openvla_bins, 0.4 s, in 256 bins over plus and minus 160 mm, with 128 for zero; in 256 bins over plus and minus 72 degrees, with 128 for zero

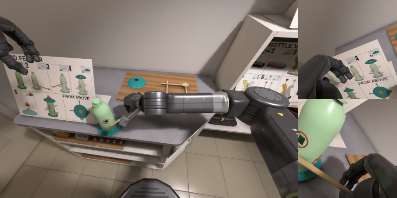R -80 59 536, -11 56 82, -64 -68 37, 6, tips 15 36 124, 24 58 125, 6 57 125, -10 42 57, -22 41 53. L -317 -94 297, 0 66 76, 23 73 -64, 40, tips 15 -19 124, 24 -75 126, 7 -74 125, -10 -40 66, -21 -39 59. Base. Camera 505, 0 -66 -75

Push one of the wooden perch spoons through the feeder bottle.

129 130 127 129 130 131 0 128 128 128 128 128 128 128 128 128 128 128 128 128 128 128 128 128 128 128 128 128 106 128 128 128 128 128 128 128 128 128 128 128 128 128 128 128 128 128 128
